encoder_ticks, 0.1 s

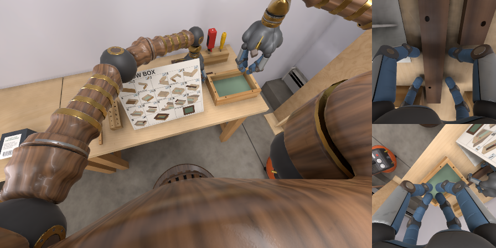R joints 82 93 -78 131 99 -97 50, 482 -398 298, 0 0 -100, 100 -1 0, 16, tips 0 -18 179, 18 0 178, 0 18 179, -18 0 179. L joints -14 80 -100 47 89 -76 -72, 728 -236 23, 0 0 -100, 70 72 0, 95, tips 0 57 179, 57 0 179, 0 -57 179, -57 0 179. Torso joints 321. Base. Camera 95 -21 743, 40 -11 -91, -26 -97 0
2985,3102,1155,3538,3178,945,2614,16,0,-18,179,18,0,178,0,18,179,-18,0,179,1893,2954,914,2583,3056,1186,1223,95,0,57,179,57,0,179,0,-57,179,-57,0,179,321,0,0,2048

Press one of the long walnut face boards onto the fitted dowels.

2985,3102,1155,3538,3178,945,2614,16,0,-18,179,18,-1,179,0,18,179,-18,0,179,1893,2948,914,2580,3051,1191,1223,95,0,57,179,57,0,179,0,-58,179,-57,0,179,321,0,0,2048
